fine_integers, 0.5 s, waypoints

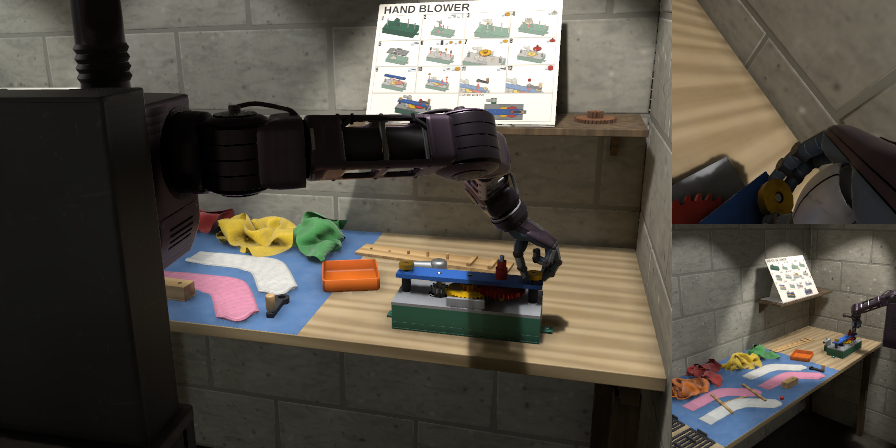R 492 -550 111, 0 0 -100, 26 -97 0, 19, tips 9 23 104, 21 55 105, 6 55 105, -8 35 48, -18 33 44. Base. Camera -730 -497 579, 93 24 -29, 24 -97 -4
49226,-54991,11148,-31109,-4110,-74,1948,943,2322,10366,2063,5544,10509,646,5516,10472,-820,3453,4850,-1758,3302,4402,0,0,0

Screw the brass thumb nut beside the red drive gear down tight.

49272,-54911,11122,-31366,1653,35,413,1956,5547,8853,1719,3698,9811,491,3963,9759,-828,3572,4699,-1782,3468,4273,1,2,1
